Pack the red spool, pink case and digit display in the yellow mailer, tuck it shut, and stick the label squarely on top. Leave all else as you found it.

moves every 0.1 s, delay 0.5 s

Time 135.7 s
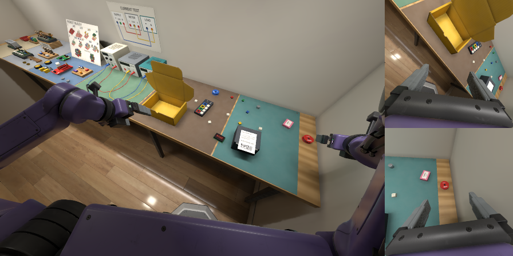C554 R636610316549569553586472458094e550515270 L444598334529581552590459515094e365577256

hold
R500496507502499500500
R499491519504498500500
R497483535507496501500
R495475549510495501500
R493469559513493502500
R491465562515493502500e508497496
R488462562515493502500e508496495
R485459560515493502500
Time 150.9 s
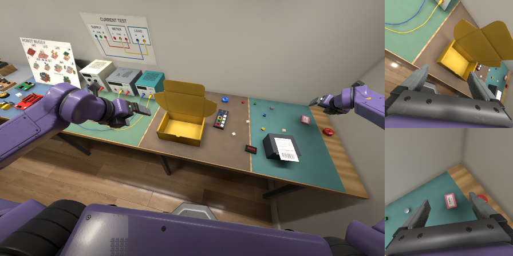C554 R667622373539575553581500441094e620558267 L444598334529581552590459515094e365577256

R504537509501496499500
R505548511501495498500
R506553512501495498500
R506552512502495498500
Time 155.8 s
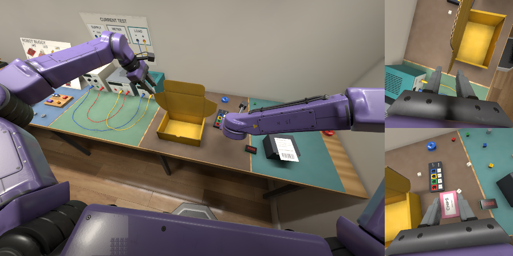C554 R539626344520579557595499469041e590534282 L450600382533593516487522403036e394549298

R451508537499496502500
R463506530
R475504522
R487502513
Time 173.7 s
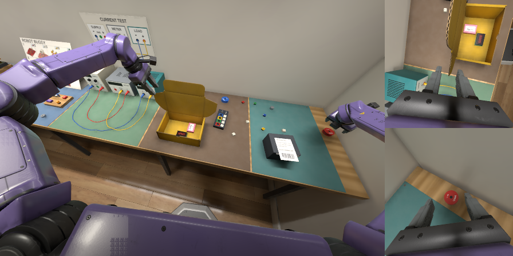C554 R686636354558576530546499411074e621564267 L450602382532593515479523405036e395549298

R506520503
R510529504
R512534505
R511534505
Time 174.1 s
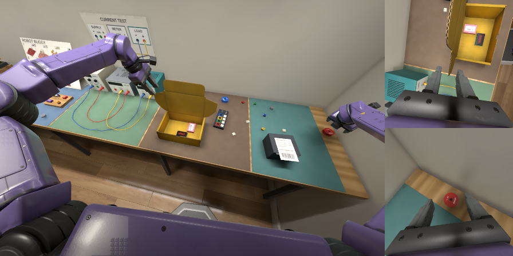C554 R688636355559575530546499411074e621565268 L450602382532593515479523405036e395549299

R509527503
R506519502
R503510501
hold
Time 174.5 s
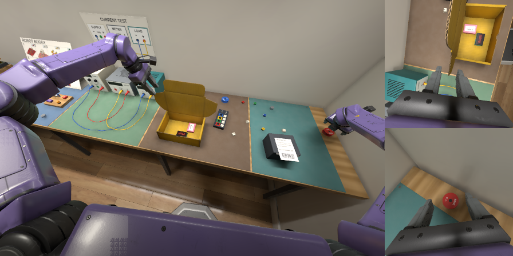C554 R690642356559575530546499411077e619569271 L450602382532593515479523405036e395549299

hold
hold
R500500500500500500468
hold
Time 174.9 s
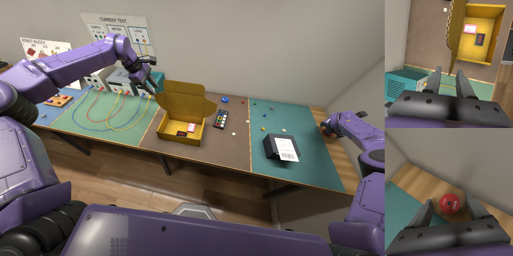C554 R693651357559575530546499411077e616579276 L450602382532593515479523405036e395549299

hold
hold
R500500500500500500494
hold
R500499500
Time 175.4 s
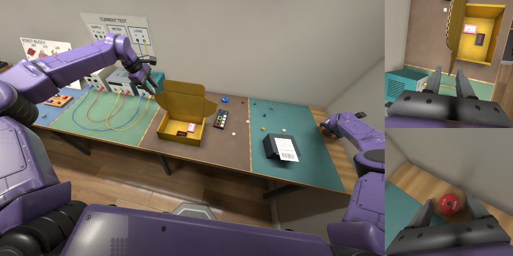C554 R693652357559575530546499411077e615581276 L450602382532593515479523405036e395549299

R499493500
R498485500
R490471499500499500500
R479462499500498500500
R461463497500496500500
R445471497500494501500
R433480497499493501500e508460474
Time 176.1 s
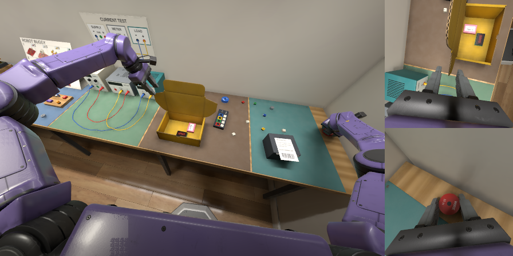C554 R693651357559575530546499411048e615579276 L450602382532593515478523405036e395549299

R428486497499492501500
R427489497499492501500
R426490496499492501500
R426490496499492501500
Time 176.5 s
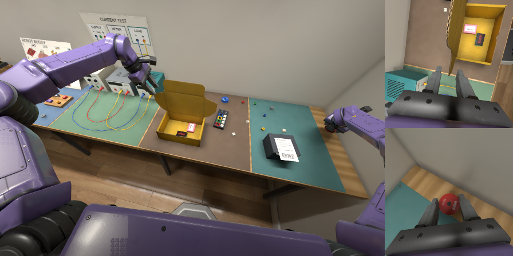C554 R687641357558575531548499412048e619569271 L450602382532593515478523405036e395549299

R426490497499492500500
R426491497499492500500
R426491497500492500500
R426491497499491501500
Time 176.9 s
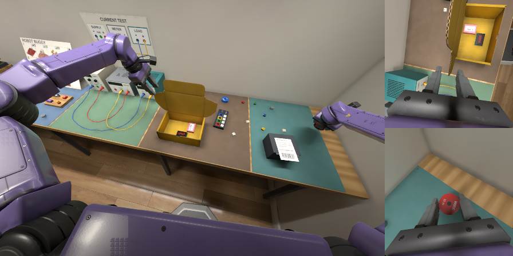C554 R662635356554576536556499417048e622555261 L450602382532593515478523405036e395549299

R426490497499491501500
R426490497499491501500
R426490497499492501500
R426490497500492501500
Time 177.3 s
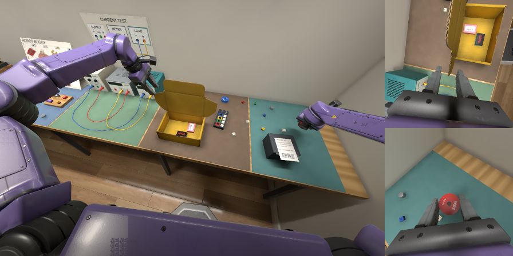C554 R641632355551576540562499422048e621550260 L450602382532593515478523405036e395549299

R426491497499492500500e477482520
R426491496499492500500e473482522
R426491496499491500500e471483523
R426490496499491501500
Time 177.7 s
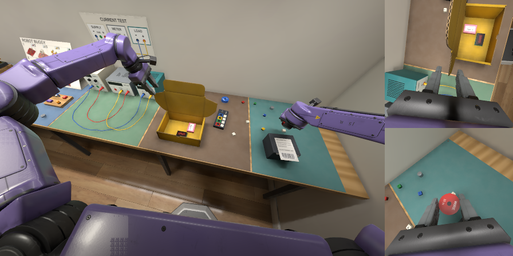C554 R617629354547576544570499428048e617545262 L450602382532593515478523405036e395549299

R426490496500491501500
R427490497500492501500
R427491497500492501500
R426491497499492501500
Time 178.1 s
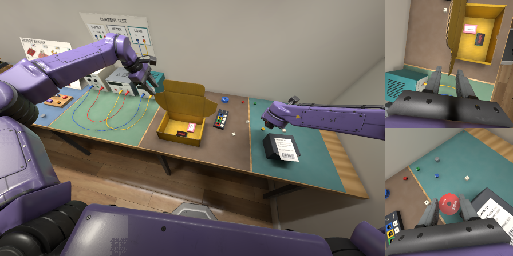C554 R592626353543577548576499435048e610539268 L450602382532593515478523405036e395549299

R426491497499492501500
R426492498499491501500
R427493499500491501500
R427496502500491501500e453501520
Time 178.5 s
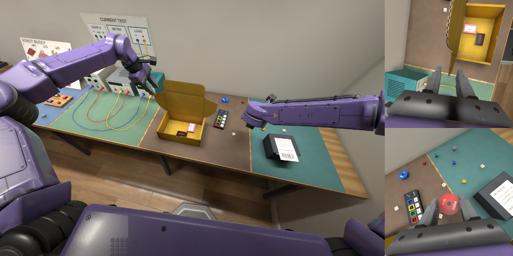C554 R568623351537577552582499443048e600535275 L450602382532593515478523405036e395549299

R427499507500491501500e450504519
R427503511499491501500
R428506516499491501500
R431511520500491501500
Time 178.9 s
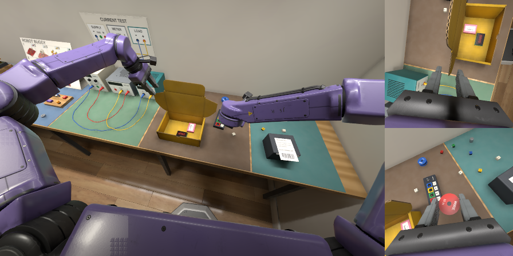C554 R541619351531578554587499451048e583533285 L450602382532593515479523405036e395549299

R433514524500491501500
R435517528500491501500
R438519530500492501500
R442520530501492501500
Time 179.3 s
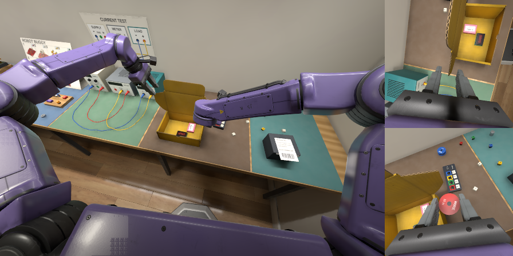C554 R520619352526578556591499459048e571534290 L450602382532593515479523405036e395549299

R447519528501493501500
R459514523501494501500
R472510517501496500500
R485505510501497500500
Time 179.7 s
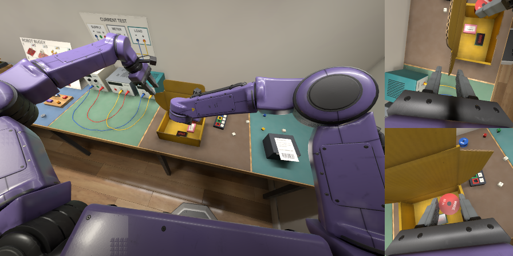C554 R494624361520579558595499469048e550546297 L450602382532593515479523405036e395549299

hold
hold
hold
hold
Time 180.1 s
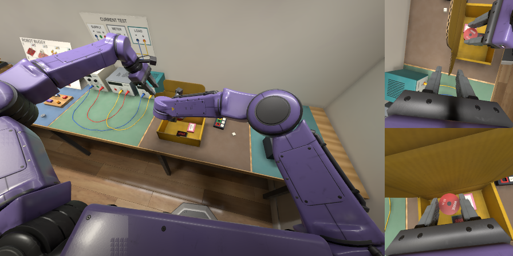C554 R479630368516579559597499475048e539555297 L450602382532593515479523405036e396549298

hold
R501505500e503506502
R501513500e504514504
R501527500e502525506
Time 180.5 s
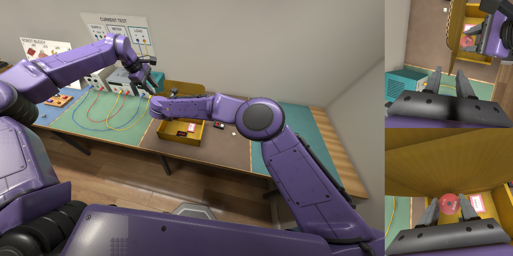C554 R475631371514579560598500478048e535559297 L450602382532593515479523405036e395549299

R500539500e498529504
R500543500e498532503
R500540500e499532502
R500530500e498525501
R501521500
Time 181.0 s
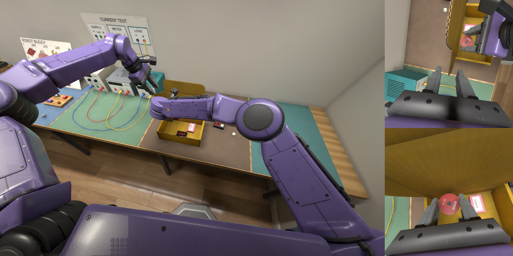C554 R475632371514579560597500478048e536560298 L450602382532593515479523405036e395549299

R500511499
hold
R500501499
R500501500500500501500
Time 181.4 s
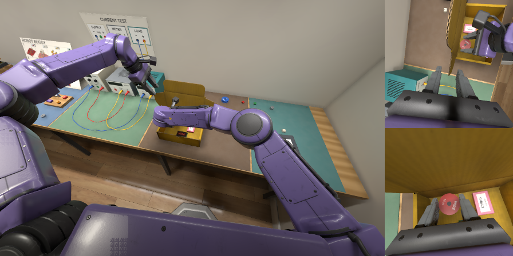C554 R475645371514579560597499478048e535571299 L450603382532593515479523405036e395550299

hold
hold
hold
R500501500500500500516
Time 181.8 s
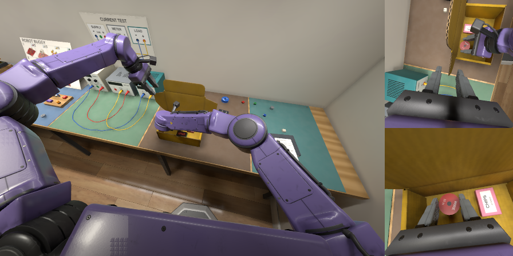C554 R475650371514579560597500478048e534575299 L450602382532593515479523405036e395549299

hold
R500500500
hold
R501496500
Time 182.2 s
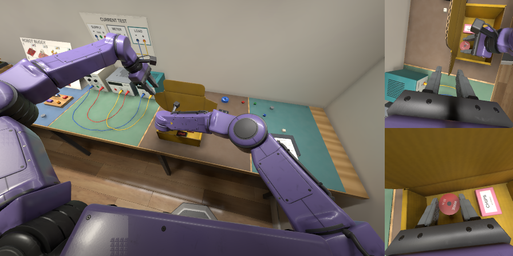C554 R475650371514579560597500478048e535575299 L450602382532593515479523405036e395549299

R501490500
R501479499
R502464498500498499500
R507453493500494498500
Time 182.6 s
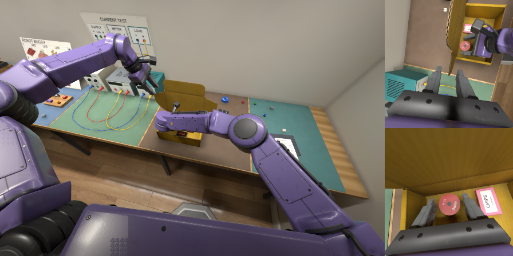C554 R475651371514579560597500478064e535575299 L450602382532593515479523405036e395549298

R513448487499488497500
R520451481499483497500
R524457477499479496500
R526464475499477495500
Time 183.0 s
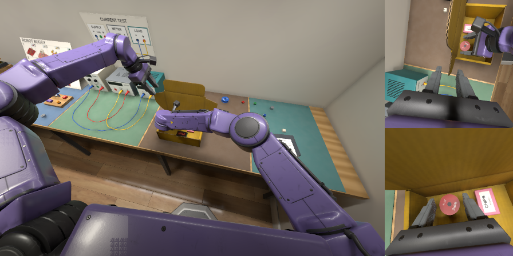C554 R475648371513579560597500478064e535573299 L450602382532593515479523405036e395549299

R526468475499476495500
R525470474499476495500
R525470474499477495500
R526471475499477495500
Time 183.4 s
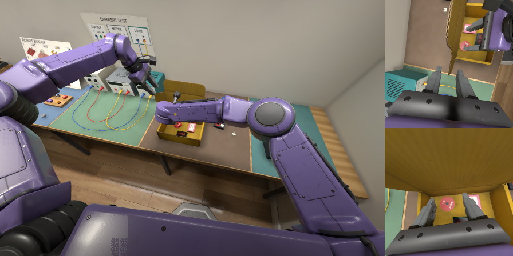C554 R479632367509579561599498488064e545560300 L450602382532593515479523405036e396549299

R526471477500477495500
R527472480499476495500
R527474484499476495500
R529477490499476495500
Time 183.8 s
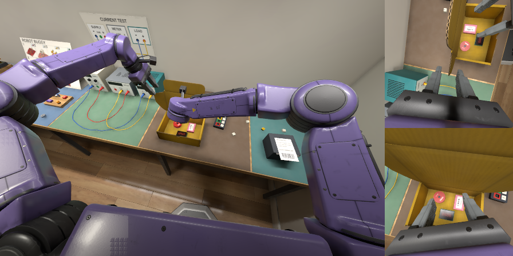C554 R487621359497579562599493515064e563549298 L450602382532593515479523405036e395549299

R530480496499476495500
R531482503499477495500
R532484509499477495500
R533487516500477496500
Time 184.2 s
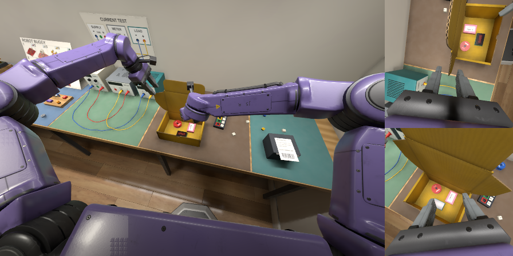C554 R495611352485579559591487540064e579542293 L450602382532593515479523405036e395549299

R534490521500476496500
R535491525500476496500
R535492526499476495500
R532496526499476495500
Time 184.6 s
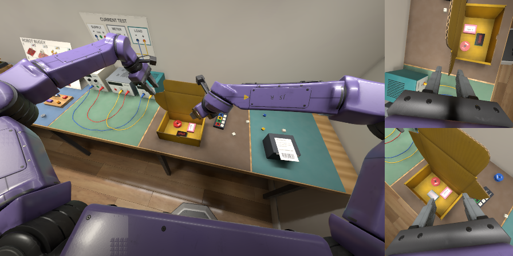C554 R505604349475581553576483563064e593542286 L450602382532593515479523405036e395549299

R525501525500476495500
R516507520500479496500
R506511514500484497500
R500511508500490497500
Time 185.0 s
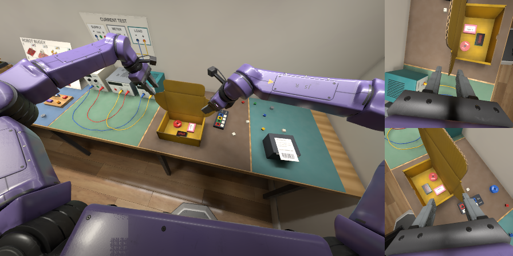C554 R516600356466583544556480581064e602546282 L450602382532593515479523405036e395549299

hold
R499503501501498499500
hold
hold
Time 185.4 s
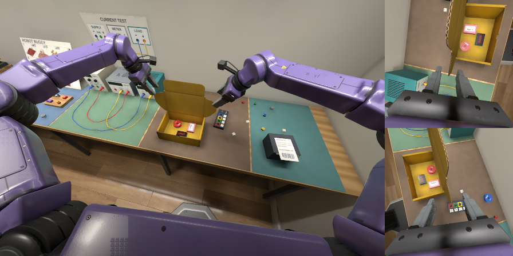C554 R525600364460585534531478592064e603551283 L450602382532593515479523405036e395549299

hold
R499503501497500501472 L501503500497500501500
R497506501493500502500 L502507501493500502500
R494512502487500503500 L504513501487500504500
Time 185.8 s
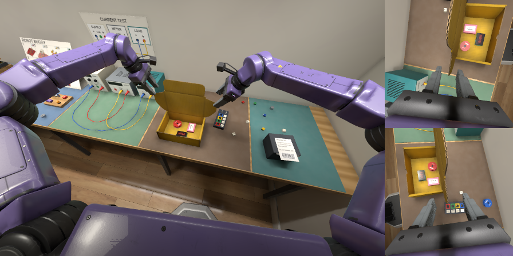C554 R525603366459586530523478595064e602552285 L450602382532593515479523405036e395549299

R492517503483500504500 L506519502483500504500
R488523503484500504500 L509524501484501504500
R486525504488500503500 L510527500488501503500
R487524502 L508525498
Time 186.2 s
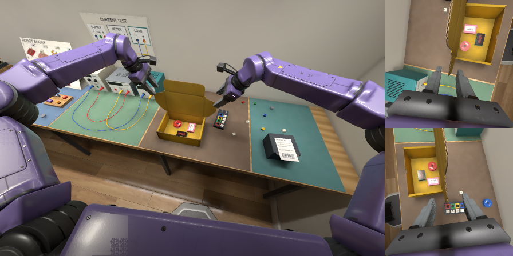C554 R525603366459586530522478595049e601553285 L450602382532594515479522405036e396549299

R490519501 L506520498
R494511500 L503512498
R497505500
hold
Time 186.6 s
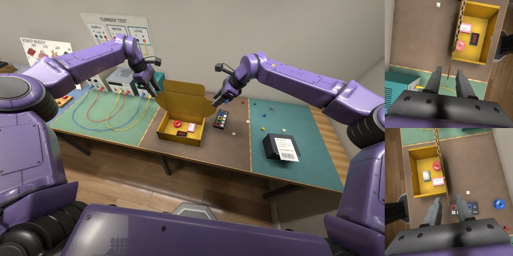C554 R522609367455588514523496597036e594557291 L452609383528596497477504403036e407552307

hold
hold
hold
R500499500500500500471 L500499500500500500471
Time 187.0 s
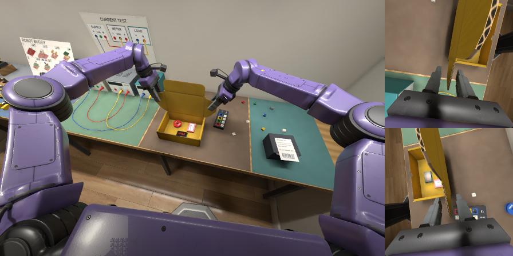C554 R519615367454588511523500597036e593559293 L454615382527596493477500403036e409554308

hold
hold
hold
R500500500500500500497
L500500500500500500497
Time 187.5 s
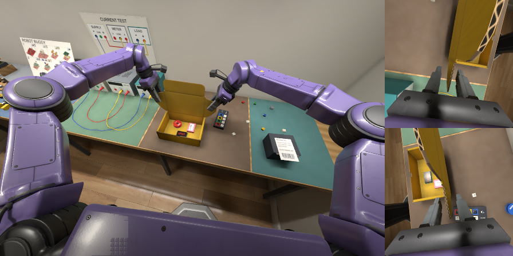C554 R519615367454588511523500597036e592559293 L454616382527596494477500403036e409554308

R500500499500502500500 L500500499500497500500
R499500499500506500500 L499500498500493500500
R499500497500511499500 L499500496501488500500
R498500496501516499500 L499500494501483500500
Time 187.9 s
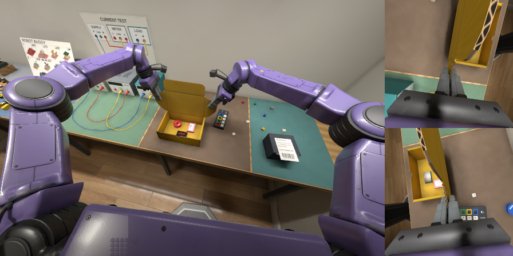C554 R519615367454588511523500597007e592559293 L454615382527596494477500403007e409554308

R498501494501520498500 L499500493502480500500
R497501494501522498500 L499500492501478500500
R497501493500523497500 L499501492502477500500
R497501493500523497500 L500501492501477500500
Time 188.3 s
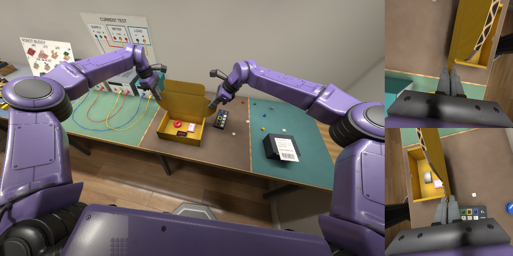C554 R519615367455588512525500597006e593559293 L454615382527596494480500402006e408554308

R497501494500524497500 L501501492502477500500
R496501494500524497500 L501501492501477500500
R496502494500524498500 L501501492502477500500
R496502494500523498500 L502501492502477500500
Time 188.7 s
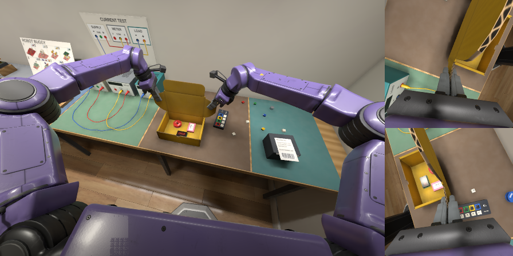C554 R518615366459588522544499590006e595556291 L454615380527596502500502400006e402553305

R495502493500523498500e485481500 L502502491502477500500
R495502493500523498500e482481501 L502502491502477499500
R495503494500524498500 L503502491502476499500
R495503494500524499500 L503503492502477499500
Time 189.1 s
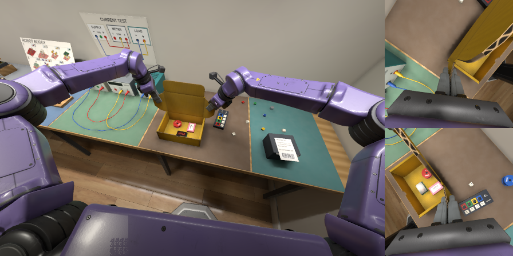C554 R517615364469589534569497573006e594550289 L454616377526596511530503405006e396551300

R494503494500523499500 L503503492502477499500
R494503495501523500500 L504503492502477498500
R494503495501523500500 L504503492501477498500
R494504495500523501500 L504504493501477498500
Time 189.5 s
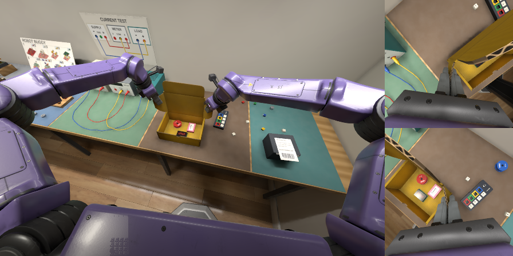C554 R515615362479589542585495552006e590545289 L455616375523595521554505416006e392550296

R494504495500523501500 L505504493501477498500
R493505495501523502500 L505504493502477497500
R493505494501523502500 L505505492503478496500e503493498
R493506494502522503500 L505506492503478495500
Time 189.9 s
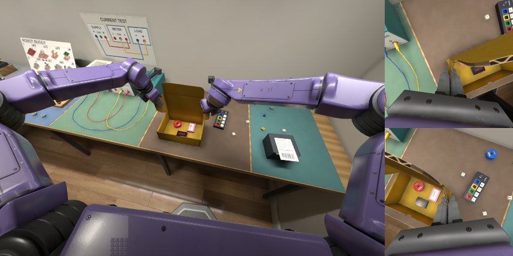C554 R514616360490588547595495531006e585542290 L456616372520594528572506431006e391549295

R493507493503521503500 L504507491504479495500
R493508492505520503500 L504508490505480494500
R494511490508516502500 L501511489509485494500
R495514487511510500500 L499515487514491494500
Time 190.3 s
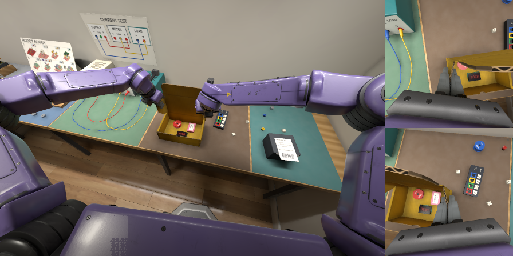C554 R511617358502586551600496502006e577539291 L458617370515592537589504455006e391547293

R496518485513504499500 L497518486518496494500
R496520485514501498500 L497521486519499494500
R497520487514500497500 L497521488518500495500
R498518490512500498500 L498519491515500496500
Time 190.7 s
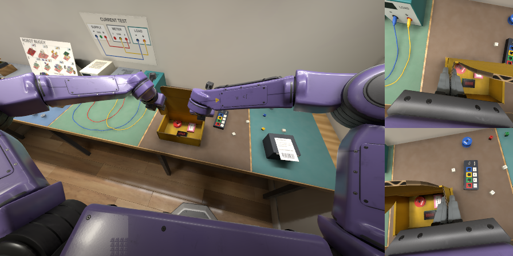C554 R509618357511584554598500481006e571538292 L459618368511589545597501475006e390545292

R499514494508500498500 L499515494511500497500
R499509497
hold
hold
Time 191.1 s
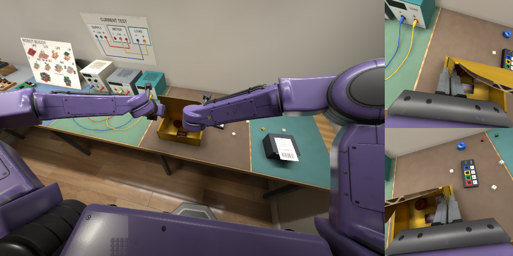C553 R507622353516574565596503473006e565536293 L458622364513577563598498482007e384549289

hold
hold
R500501501500500500500
hold
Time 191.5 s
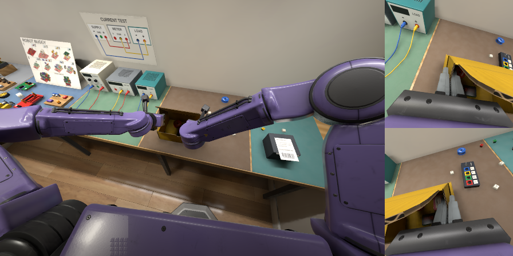C554 R507626349518565574596503474006e559536293 L458626360516565575598497481006e381555287

hold
hold
R500500501499500500524
hold
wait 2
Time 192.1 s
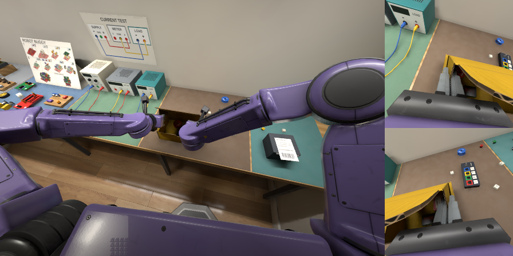C554 R507626349518564575596504474006e558536293 L458626360516564575598496482006e380555287

hold
R500498497499500500500
R499495491
R499486481499500501500
